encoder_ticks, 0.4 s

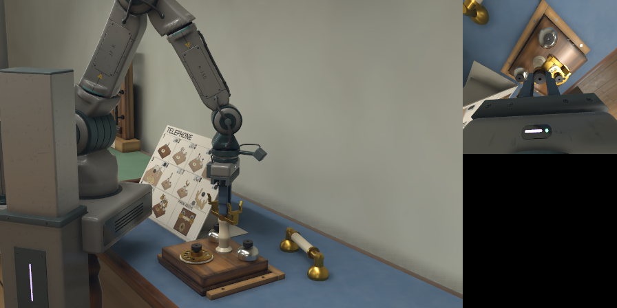R joints 106 22 22 133 -19 28 -161, 82 -360 160, -1 0 -100, -100 -4 1, 23. Torso joints 565. Base. Camera -1191 -728 606, 94 26 -23, 27 -96 2
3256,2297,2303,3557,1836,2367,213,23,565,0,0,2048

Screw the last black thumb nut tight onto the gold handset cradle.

3145,2287,2177,3554,1939,2361,649,13,565,0,0,2048
